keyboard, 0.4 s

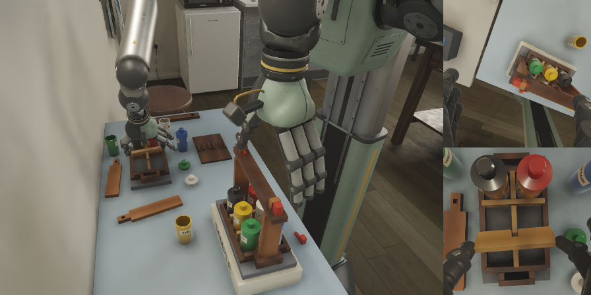R -237 559 802, -6 93 35, 95 -5 30, 93, tips 0 -58 145, 23 84 142, 0 52 147, -23 87 141. L 79 293 379, 0 100 0, -58 0 81, 126, tips 0 76 145, 23 -74 147, 0 -74 147, -23 -74 147. Base. Camera 657, 0 57 82, 100 0 0

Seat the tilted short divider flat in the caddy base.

R> a2 r3 w6 k26 e2 l6 x15 thumb 0 -2 1 index 0 -4 2 middle 0 4 1 ring 0 -1 -1 L> a1 r1 w2
